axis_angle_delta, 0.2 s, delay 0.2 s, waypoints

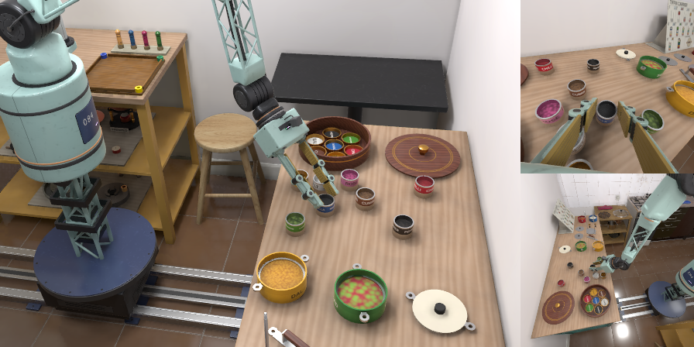R 934 -246 60, 63 -44 -65, -57 -82 0, 51. Camera 1015 -1374 1050, -17 76 -63, 98 19 -4

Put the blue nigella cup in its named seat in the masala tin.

position: 0.1 0.4 2.7; rotation: 0.05 -0.25 -0.97 0.4; gripper: 4.8
